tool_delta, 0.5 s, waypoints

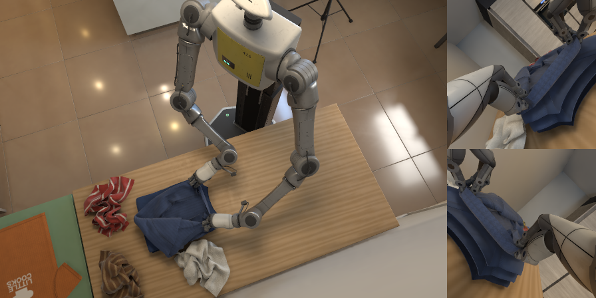R -136 1573 367, -53 83 -18, -63 -53 -58, 0, tips 17 40 135, 27 52 135, 6 53 136, -11 51 131. L -70 1574 175, -53 83 -18, 85 53 -7, 0, tips 17 -40 135, 27 -55 136, 7 -56 137, -11 -51 131. Base. Camera 2459, 0 94 33, 100 0 0

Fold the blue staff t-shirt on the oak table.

R500500499510503500533t498487499i498524500m500521499r500523500 L500501500490504500534t498517500i498477499m499480499r500480499 B500500500
